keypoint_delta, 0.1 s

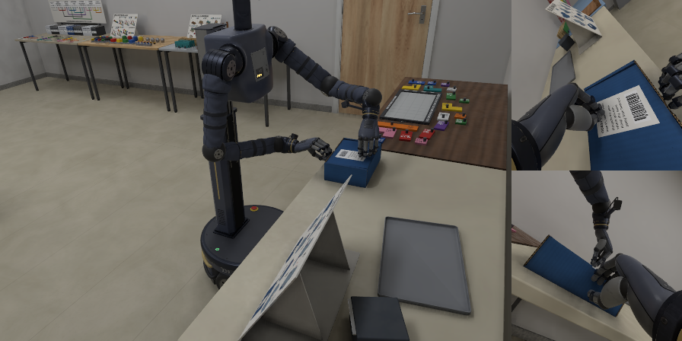R 255 755 1469, 72 58 -39, 51 -82 -27, 18, tips 15 30 124, 21 63 125, 4 63 125, -13 64 122, -28 66 109. L 380 709 1388, 0 100 0, 31 0 95, 0, tips 13 -47 123, 23 -51 126, 4 -52 125, -12 -51 121, -28 -53 109. Base. Camera 1543, -3 48 88, 100 6 0

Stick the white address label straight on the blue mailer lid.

R500500500503497499498504501t500500500r500499500l500500500 L511503519501500506498500498t502501500i498502499m501500500r500500500l500499500
